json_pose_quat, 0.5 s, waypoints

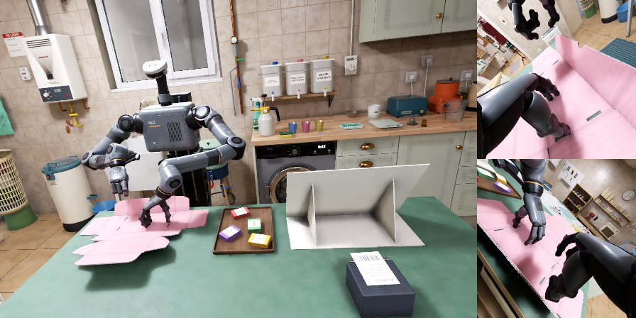R 482 -101 104, 19 7 -98, 91 35 21, 26, tips 18 17 107, 27 76 109, 6 44 75, -13 40 67. L 554 61 19, 0 2 -100, -4 100 2, 65, tips 17 -6 124, 27 -88 125, 6 -87 124, -16 -87 121. Base. Camera 1473 547 614, -93 -12 -35, -9 99 -10
{"right": {"position": [0.482, -0.101, 0.104], "rotation": [0.061, 0.562, 0.821, 0.083], "gripper": 0.026, "thumb": [0.018, 0.017, 0.107], "index": [0.027, 0.076, 0.109], "middle": [0.006, 0.044, 0.075], "ring": [-0.013, 0.040, 0.067]}, "left": {"position": [0.554, 0.061, 0.019], "rotation": [0.000, 0.020, -1.000, -0.009], "gripper": 0.065, "thumb": [0.017, -0.006, 0.124], "index": [0.027, -0.088, 0.125], "middle": [0.006, -0.087, 0.124], "ring": [-0.016, -0.087, 0.121]}, "base": [0.000, 0.000, 0.000]}

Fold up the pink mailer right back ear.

{"right": {"position": [0.531, -0.138, 0.103], "rotation": [0.055, 0.404, 0.905, 0.125], "gripper": 0.027, "index": [0.026, 0.075, 0.109], "middle": [0.006, 0.044, 0.074], "ring": [-0.013, 0.041, 0.067]}, "left": {"position": [0.553, 0.063, 0.012], "rotation": [0.004, 0.017, -1.000, -0.020], "gripper": 0.064, "index": [0.027, -0.086, 0.125], "middle": [0.006, -0.088, 0.125]}}
